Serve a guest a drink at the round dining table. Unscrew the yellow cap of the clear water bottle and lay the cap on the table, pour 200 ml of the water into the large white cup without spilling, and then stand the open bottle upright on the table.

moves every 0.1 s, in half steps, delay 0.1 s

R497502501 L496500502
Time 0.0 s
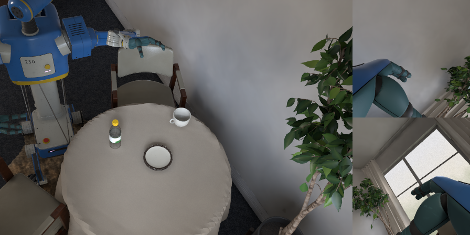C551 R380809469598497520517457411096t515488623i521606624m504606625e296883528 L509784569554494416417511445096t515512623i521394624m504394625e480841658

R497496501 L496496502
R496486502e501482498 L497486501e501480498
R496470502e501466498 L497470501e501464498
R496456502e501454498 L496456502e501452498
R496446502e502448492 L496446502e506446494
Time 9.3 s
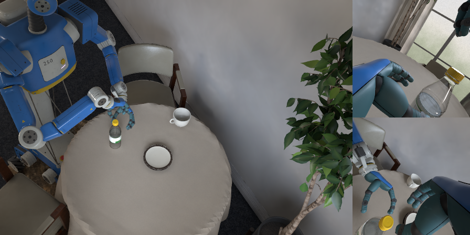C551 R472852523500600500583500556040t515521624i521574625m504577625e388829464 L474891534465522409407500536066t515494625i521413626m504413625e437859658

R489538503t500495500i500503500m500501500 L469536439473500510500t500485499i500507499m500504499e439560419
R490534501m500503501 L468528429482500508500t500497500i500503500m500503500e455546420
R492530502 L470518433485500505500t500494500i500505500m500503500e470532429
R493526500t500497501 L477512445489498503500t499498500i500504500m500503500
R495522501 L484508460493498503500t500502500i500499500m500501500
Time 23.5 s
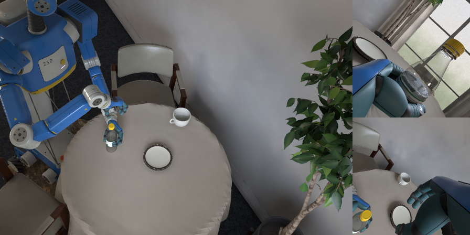C551 R471827504500600500583500556046t515516625i521577625m504577625e386815456 L464899513464503407407500536038t516481623i521428625m505428625e423872635

Lt499506500i500493500m500492500
Li500492500
Lt499504501i500494500m499497500
R497504501 L498500499t500500501i500499501
R493520508 L496494495
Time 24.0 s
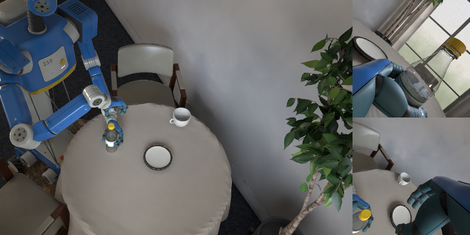C551 R471828504500600500583500556046t515516625i521577625m504577625e386815456 L464899513465504407407500535052t515487624i522419625m505420625e423872635

R490542517 L492488490497500501500
R486564527 L489482487495500501500i500501500
R484580535 L490482485
R481590540 L492484486497500501500
R483592541 L493488491497500501500
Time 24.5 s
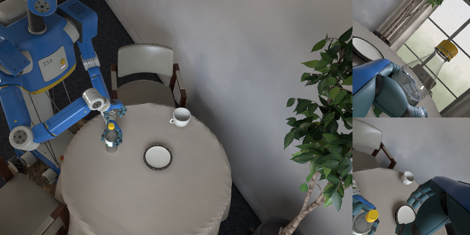C551 R469842510500600500583500556046t515516625i521577625m504577625e383824458 L462895510465501406406500535050t515486624i522421626m504421625e422872633

R483586536 L496494495
R485574533 L497500498t500494500i500506500m500506500
R487558525 Lt500488500i500512500m500512500
R491542518 Lt500488500i499500500m500512500
R492524509 Lt501491499i499505499m500501500
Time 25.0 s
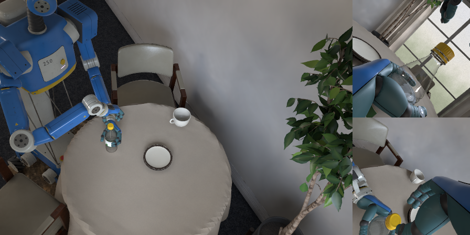C551 R466860518500600500583500556046t515516625i521577625m504577625e379834462 L462894509465500406406500535039t515482625i522426626m504428625e422872633

R495508504 Lt503470490i499520494m500504497
R497502501 Lt505454478i499536487m500510494
Lt506453475i499535486m500514494
Lt505458478i499532487m500513496
Lt504465483i499528490
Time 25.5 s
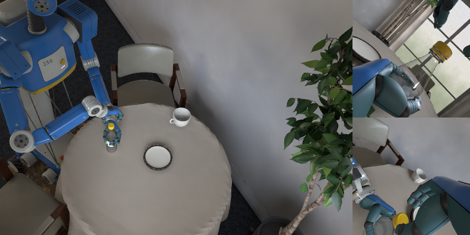C551 R466862519500600500583500556046t515516625i521577625m504577625e379834462 L462894509465500406406500535008t517463618i521438620m504442619e422872633

Lt504466482m500503499
Lt505463480i498524491m500502499
hold
hold
Lt508462478
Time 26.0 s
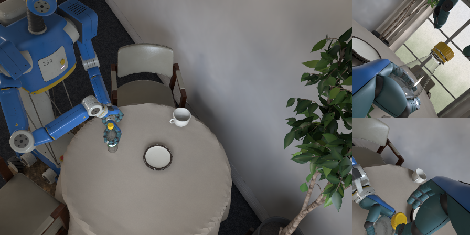C551 R466862519500600500583500556046t515516625i521577625m504577625e379834462 L462893509465500406406500535009t513465620i519438621m504444619e422872633

hold
Rt500502500
R495510497t500510499i500495500m500498500 L493506503501500505500
R492520493t500502500i501500500m499500500 L491508504504500509500t508462479i501524491m500503498
R492528493t501513498i500492499m500496499 L488510504506500510500
